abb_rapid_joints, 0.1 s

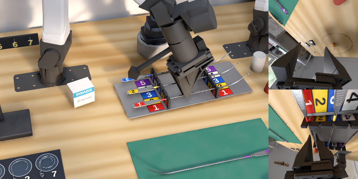R joints 66 5 122 26 91 -31, 228 8 34, 21 41 -89, -97 -6 -25, 16. L joints -8 -24 131 42 86 34, 319 299 106, 52 0 -86, -56 75 -34, 75. Camera 978 -342 785, -71 21 -67, 26 97 3
T_ROB_R: MoveAbsJ [65.6,4.5,122.5,25.9,91.1,-31.3], vmax, fine, tool0;
T_ROB_R: g_MoveTo 15.7;
T_ROB_L: MoveAbsJ [-8.1,-24.2,131.0,42.3,85.7,34.1], vmax, fine, tool0;
T_ROB_L: g_MoveTo 75.0;

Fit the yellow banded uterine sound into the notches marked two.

T_ROB_R: MoveAbsJ [68.7,1.6,123.1,27.3,93.6,-29.0], vmax, fine, tool0;
